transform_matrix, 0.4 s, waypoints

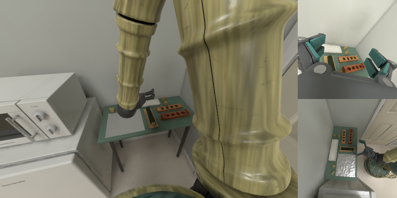R 612 -301 1035, 65 -73 -23, -69 -69 22, 112. Head -31 35. Camera 126 -45 1376, 70 -42 -58, -51 -86 0
matrix: 0.315 -0.695 0.647 0.612 -0.017 -0.685 -0.728 -0.301 0.949 0.219 -0.228 1.035; gripper: 0.112
head: -0.538 0.616

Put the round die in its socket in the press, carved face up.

matrix: 0.527 -0.517 0.675 0.735 -0.159 -0.840 -0.519 -0.272 0.835 0.166 -0.525 0.948
head: -0.536 0.615
